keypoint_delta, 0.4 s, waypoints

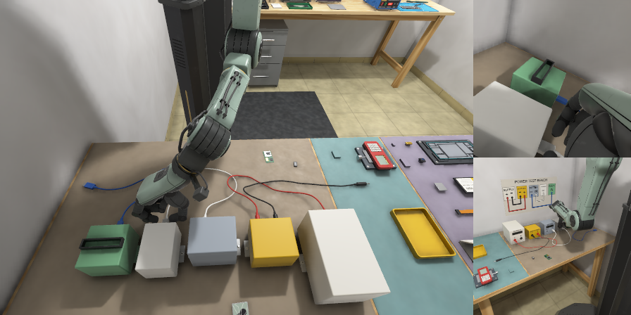R -167 526 234, 1 97 -23, -100 0 -3, 12, tips 22 35 129, 23 78 131, 8 52 90, -13 48 79. Base. Camera 564, 2 76 65, 100 -3 0

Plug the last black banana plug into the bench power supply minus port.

R555463524499499502508499499t499500500i500499500m500500500r500500501 B500500500
